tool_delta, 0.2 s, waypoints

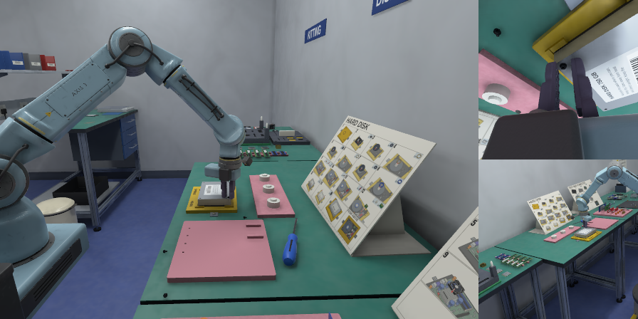R -28 348 797, -1 100 0, -92 -1 40, 14. Base. Camera 1219, 0 29 96, 100 0 0

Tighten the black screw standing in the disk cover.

R501499489500500498508
